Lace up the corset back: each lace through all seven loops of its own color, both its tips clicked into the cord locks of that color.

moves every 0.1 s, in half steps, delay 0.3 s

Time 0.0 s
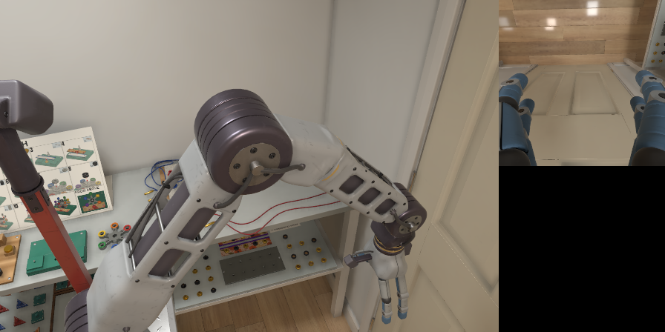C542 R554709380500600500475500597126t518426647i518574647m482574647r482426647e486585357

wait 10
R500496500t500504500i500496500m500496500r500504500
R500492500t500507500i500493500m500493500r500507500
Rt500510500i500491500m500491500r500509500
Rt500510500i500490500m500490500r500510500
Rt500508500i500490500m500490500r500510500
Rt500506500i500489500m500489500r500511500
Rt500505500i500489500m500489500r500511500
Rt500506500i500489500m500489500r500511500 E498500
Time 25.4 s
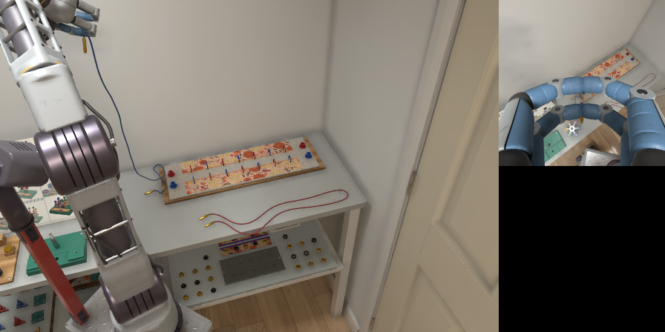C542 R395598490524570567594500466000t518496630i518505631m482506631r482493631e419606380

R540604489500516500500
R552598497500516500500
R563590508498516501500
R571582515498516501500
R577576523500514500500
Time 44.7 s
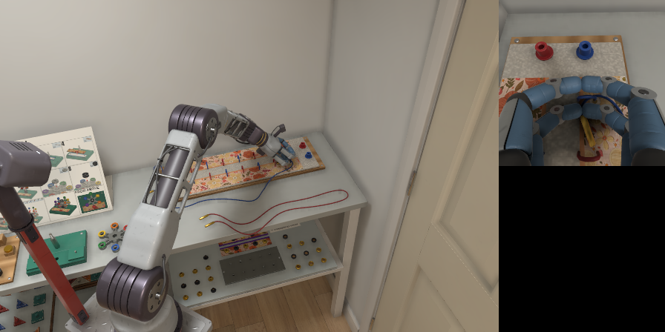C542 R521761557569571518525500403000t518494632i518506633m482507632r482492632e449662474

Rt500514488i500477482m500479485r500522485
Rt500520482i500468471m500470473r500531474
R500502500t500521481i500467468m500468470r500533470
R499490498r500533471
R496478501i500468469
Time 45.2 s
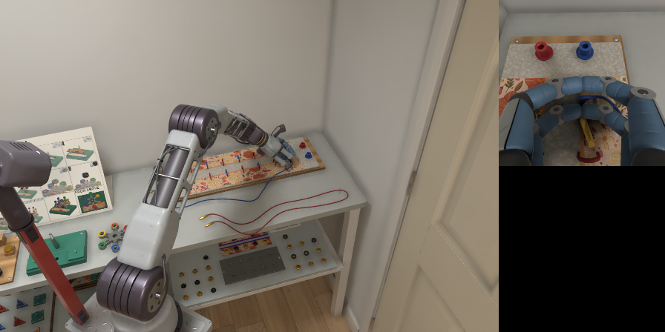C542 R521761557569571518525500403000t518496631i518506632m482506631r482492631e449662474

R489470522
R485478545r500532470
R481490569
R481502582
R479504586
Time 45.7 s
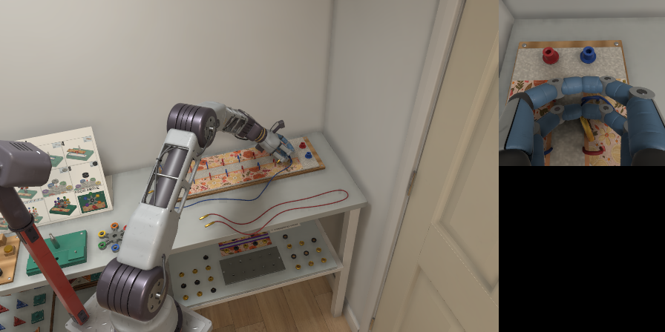C542 R520757560569570518525500403000t518496630i518505631m482506631r482493631e448661474

R480498575
R492482532
R504468486
R512464460
R511480456
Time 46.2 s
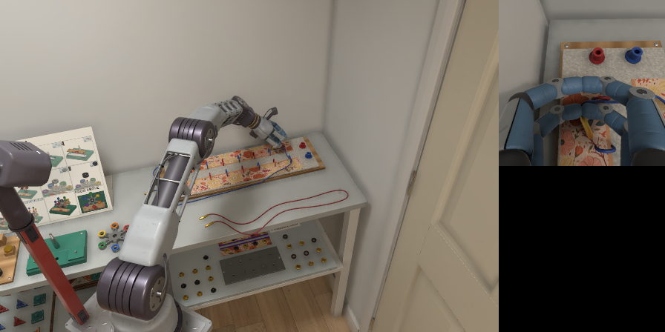C542 R515756579569570517525500403000t518496630i518505631m482506631r482493631e445678483

R508492468
hold
hold
hold
hold
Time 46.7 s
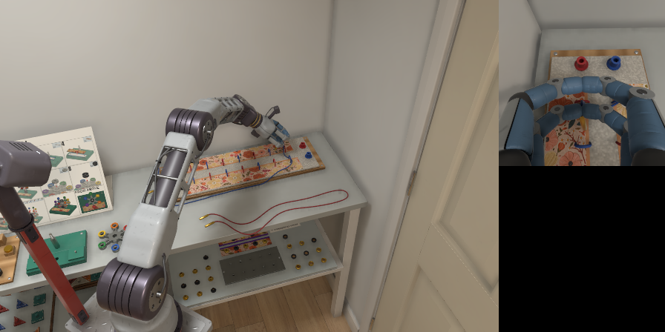C542 R517750571569570518525500403000t518496630i518505631m482506631r482493631e446668478

hold
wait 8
R489500493
R480500488
R472502487
R474508490
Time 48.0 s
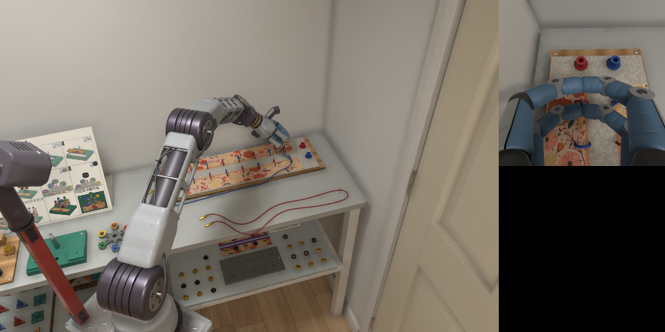C542 R517751571569570518525500403000t518496630i518505631m482506631r482493631e446668478

R481514495
R490518497
R503518500
R510516503
R514514504
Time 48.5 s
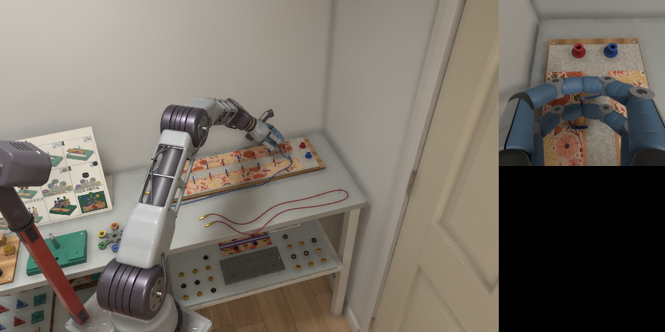C542 R511753569569570518525500403000t518496630i518505631m482506631r482493631e443664478

R511514504
R507516502
R498518501
R487514500
R478510497i500468470m500468470r500532471
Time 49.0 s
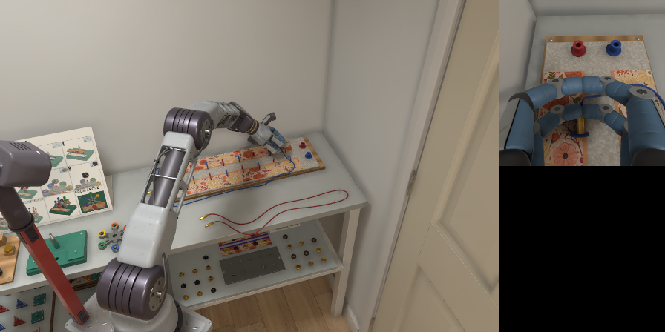C542 R513757569569570518525500403000t518496630i518505631m482506631r482493631e444667479

R479508496t500514487i500476479m500476479r500524479
R488508497t500500496i500494493m500494493r500507493
R496506501t500489501i500509499m500508499r500493499
Rt500489501i500511500m500510499r500491499
R500502500m500511501r500490501
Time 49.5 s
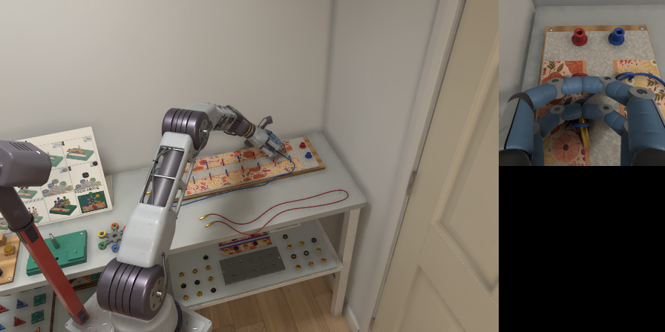C542 R510760569569570518525500403000t518495630i518505631m482506631r482493631e443668480

R502498499t500497500i500506501m500506501r500495501
R501482502m500501501
R498468501m500499500
R489466499
R477476493
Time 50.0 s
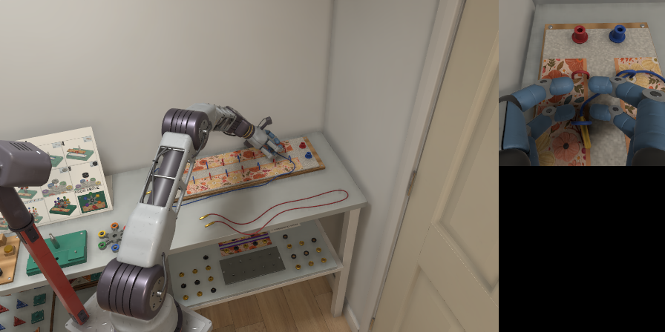C542 R509760569569570518525500403015t518484631i518515630m482517631r482484630e443668480

R470494491r500501500
R471510492
R481514495
R492504499
hold
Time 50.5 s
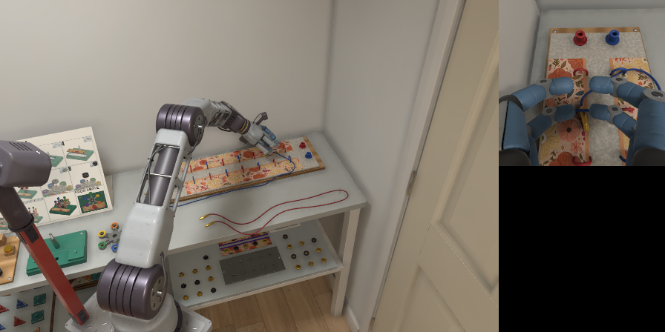C542 R505755568569570518525500403016t518484630i518516631m482516631r482484631e440663478

hold
R502510496
R502518493t500502500i500498500m500498500r500502500
R502524493t500505500i500495500m500495500r500505500
R500522497m500495500
R500514500t500504500i500495500m500495500r500505500
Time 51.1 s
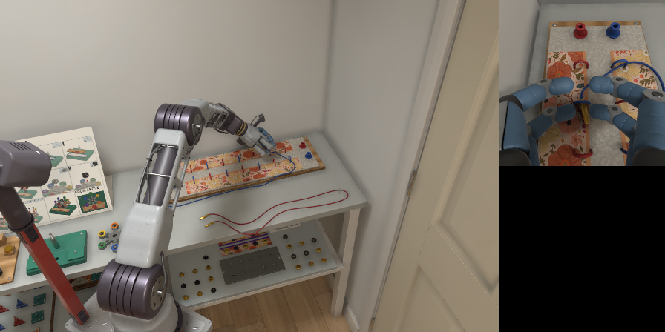C542 R503757567569570518525500403016t518484630i518516631m482516631r482484630e439663478

Rt500503500i500495500m500495500r500505500
R500500500t500503500i500495500m500495500r500505500
Rt500504500i500495500m500495500r500502500
R500502500t500504500i500496500m500500499r500500499
Rt500504500r500500499
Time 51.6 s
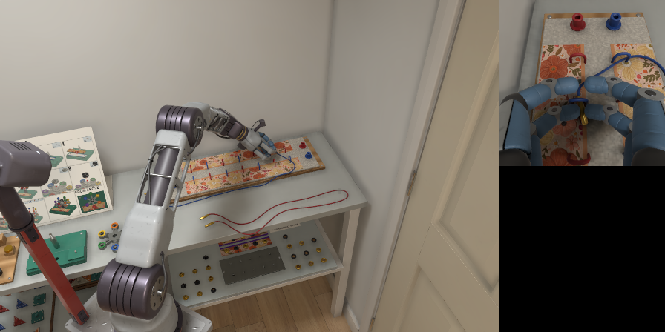C542 R503761567569570518525500403004t518490630i518510631m482510631r482490631e439665479

Rt500500498i500497497m500495497r500505497
Rt500500498i500497497r500505498
Rt500501498i500496497m500494498r500506498
R500500500i500497499m500494498
R497492500i500497499
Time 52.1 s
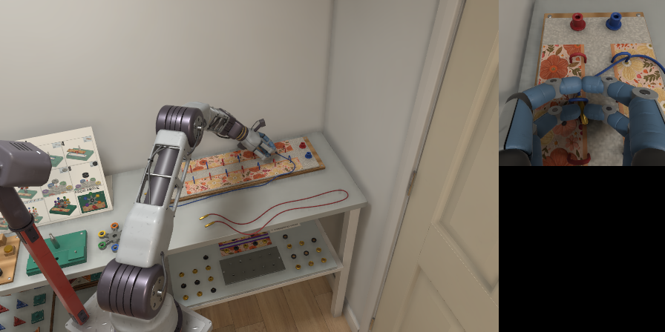C542 R503761567569571518525500403000t518493630i518506631m482509631r482490631e439665479

R493486498
R482486499
R472494500
R464500500
R469502499
R482506499t500499500i500500499m500497498r500503498
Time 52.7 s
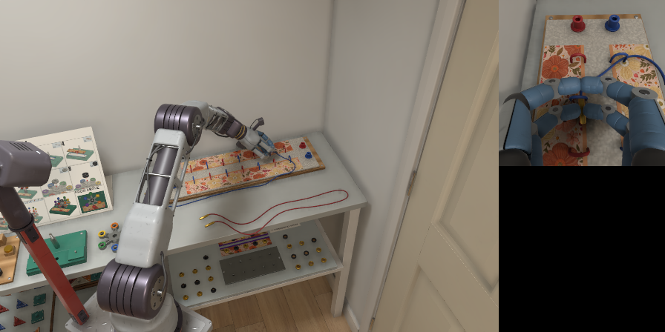C542 R502759566569570518525500403000t518493630i518505630m482509632r482491632e438663478

R496510501t500495501i500506500m500503499r500497499
R500510500t500492501i500510500m500507499r500494499
Rm500508499r500493499
R500500500t500496500m500505500r500495500
R501500502r500498500
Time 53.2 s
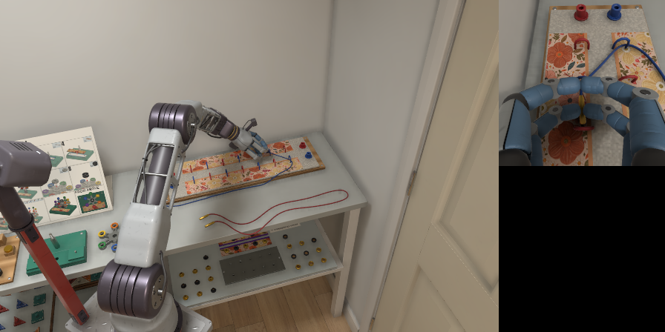C542 R496760566569570518525500403000t518491630i518507630m482509631r482490631e435663479

R508496504
R517490505
R531492506
R536498507
R527502504
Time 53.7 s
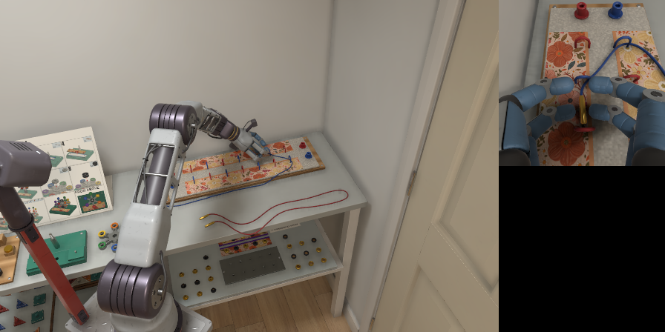C542 R496760567569570518525500403015t518484631i518515630m482516631r482484631e435663479

hold
hold
R500500500
Rt500503500i500499500m500498500r500502500
R501506502t500506500i500495500m500495500r500505500
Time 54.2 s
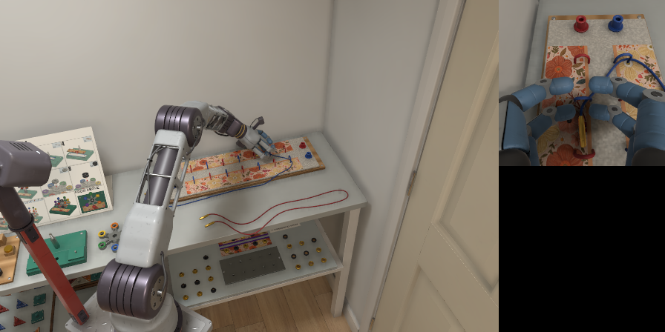C542 R502759568569570518525500403015t518484631i518515630m482516631r482484631e439665479

R501512504
R500512503t500504500i500495500m500495500r500505500
Rt500503500i500495500m500495500r500505500
R500500500t500503500i500495500m500495500r500505500
Rt500504500i500495500m500495500r500505500
Rt500504500i500495500m500495500r500505500
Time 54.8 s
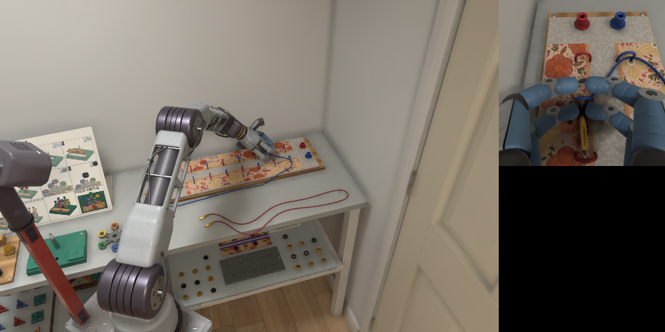C542 R502761568569570518525500403005t518490631i518511630m482511631r482489631e439666480

Rt500504500i500495500m500494500r500506500
Rt500505499i500494499m500493499r500507499
Rt500506499m500498498r500502498
Rt500504497i500494496m500493495r500507495
Rt500511491i500483488m500482487r500518487
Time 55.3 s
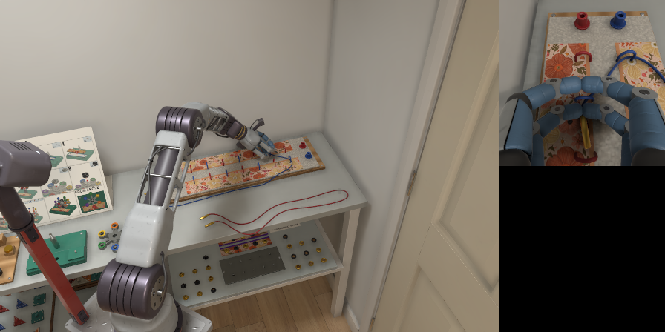C542 R502761568569570518525500403000t518494632i518506632m482507633r482493633e439666480

Rt500518484i500473477m500472477r500528477
R500498500t500522479i500467468m500466467r500534467
R497490500t500522480
R496480495i500468470
R503474475m500467468r500533468
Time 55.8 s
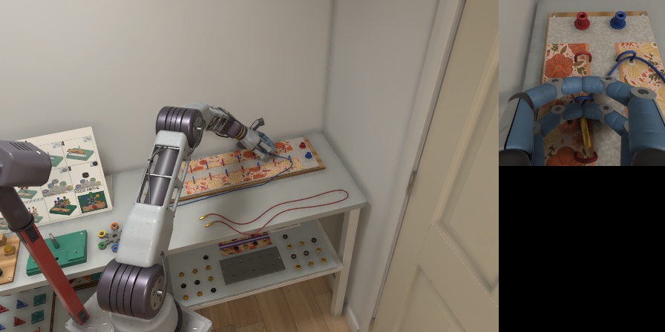C542 R502761568569570518525500403000t518495631i518506632m482506632r482494632e439666480

R511478450
R521488424
R526500410
R526502408
R520496420
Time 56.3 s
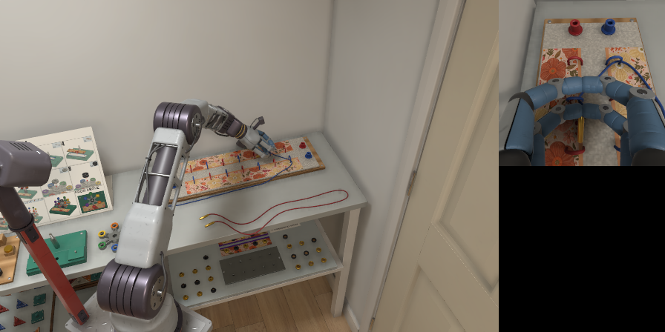C542 R503756563569570518525500403000t518496631i518505631m482506632r482494632e439660476

R508482465
R497468512
R490472542
R488480543
R492492529
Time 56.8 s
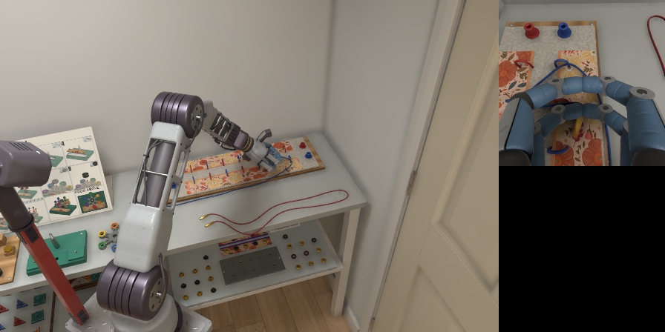C542 R508755544569570518525500403000t518496631i518505631m482506632r482494632e442647467

R496496511
hold
hold
hold
hold
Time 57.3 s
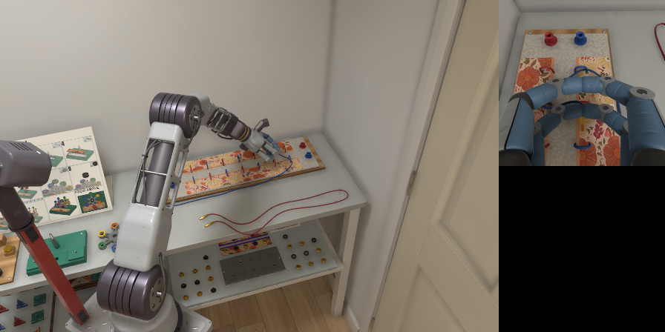C542 R506750552569571518525500403000t518496631i518505631m482506632r482494632e440649469

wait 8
R489500493
R479502486
R474506487
R475510492
R481514495
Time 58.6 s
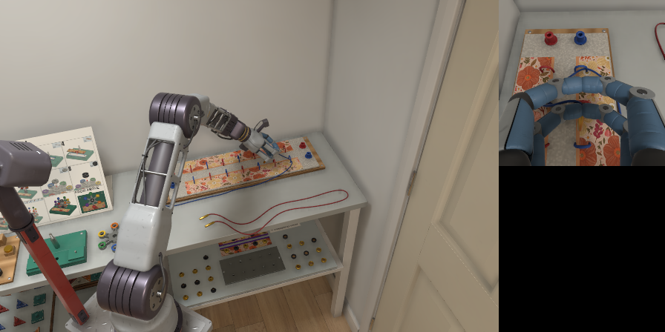C542 R506751552569570518525500403000t518496631i518505631m482506632r482494632e440649469

R490516497
R503518500
R510514503
R512512503
R510512503
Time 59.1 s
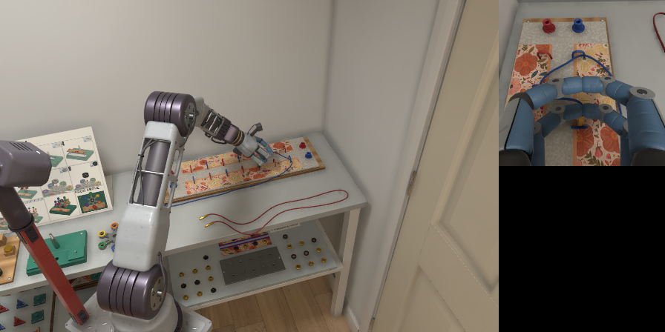C542 R500753549569571518525500403000t518496631i518505631m482506632r482494632e438648469

R504516502
R498518501
R487516500
R478508497m500467469r500533469
R479506499t500514487i500476480m500475478r500525478
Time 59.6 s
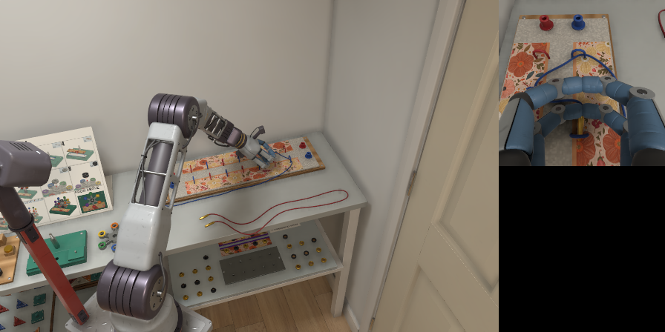C542 R502756550569571518525500403000t518496631i518505631m482506632r482494632e439651470

R489508499t500500496i500495493m500493492r500507492
R497508500t500490499i500509499m500508498r500492498
Rt500489501i500511501m500510499r500490499
R500500500i500510502m500511500r500489500
R500498500m500506501r500494501
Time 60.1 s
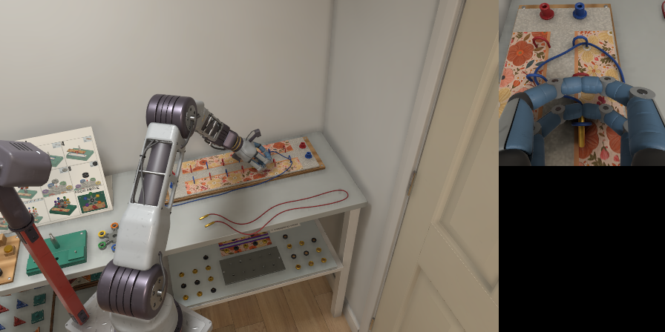C542 R498760550569571518525500403000t518494630i518504630m482506632r482493632e437652472

R501484502t500499500m500502500r500499500
R498468501
R489464499m500499500
R475476494
R469496494
